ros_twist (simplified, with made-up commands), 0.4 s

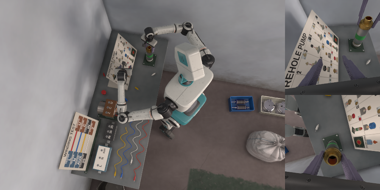R 513 -128 215, 0 0 -100, 100 8 0, 59. L 549 130 233, 40 -49 -78, -77 -63 0, 70. Base. Camera -99 541 1912, 22 -18 -96, -75 -66 -4

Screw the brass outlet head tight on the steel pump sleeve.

right_twist: {linear: {x: 0.001, y: 0.001, z: -0.001}, angular: {x: 0.00, y: 0.00, z: -1.97}}
right_gripper: {position: 0.055}
left_twist: {linear: {x: 0.000, y: 0.000, z: 0.000}, angular: {x: 0.00, y: 0.00, z: 0.00}}
left_gripper: {position: 0.070}
cmd_vel: {linear: {x: 0.000, y: 0.000}, angular: {z: 0.000}}
